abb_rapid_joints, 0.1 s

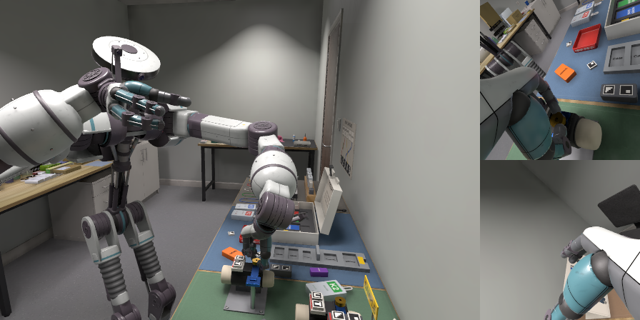R joints 73 65 -29 136 -150 85 -33, 670 -310 593, 87 46 -18, 44 -89 -13, 119, tips 21 -14 152, 30 130 154, 6 130 155. L joints 103 12 -105 69 113 -104 -146, 673 -4 100, 0 -2 -100, 92 -39 1, 9, tips 25 -36 133, 27 -77 135, 9 -56 78. Torso joints 522. Base. Camera 1140 -713 626, -58 78 -22, 80 60 0
T_ROB_R: MoveAbsJ [72.9,65.1,-28.5,135.6,-149.9,85.0,-33.2], vmax, fine, tool0;
T_ROB_R: g_MoveTo 119.0;
T_ROB_R: Set_thumb [21.3,-13.6,151.9];
T_ROB_R: Set_index [29.9,129.6,153.6];
T_ROB_R: Set_middle [5.8,130.2,154.5];
T_ROB_L: MoveAbsJ [102.5,11.8,-104.9,69.1,112.8,-103.8,-146.4], vmax, fine, tool0;
T_ROB_L: g_MoveTo 9.5;
T_ROB_L: Set_thumb [25.0,-36.3,132.7];
T_ROB_L: Set_index [27.3,-76.7,135.0];
T_ROB_L: Set_middle [8.9,-55.7,78.3];
Set_torso [521.6];
Set_base [0.0,0.0,0.0];

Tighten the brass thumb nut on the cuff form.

T_ROB_R: MoveAbsJ [72.8,65.0,-28.6,135.5,-150.0,85.0,-33.2], vmax, fine, tool0;
T_ROB_R: Set_thumb [21.2,-13.5,151.9];
T_ROB_L: MoveAbsJ [103.2,10.6,-106.4,70.0,110.1,-105.3,-151.6], vmax, fine, tool0;
T_ROB_L: g_MoveTo 0.0;
T_ROB_L: Set_thumb [25.1,-42.9,130.9];
T_ROB_L: Set_index [28.3,-69.3,132.1];
T_ROB_L: Set_middle [8.9,-55.7,78.2];
Set_base [-0.2,0.1,0.0];
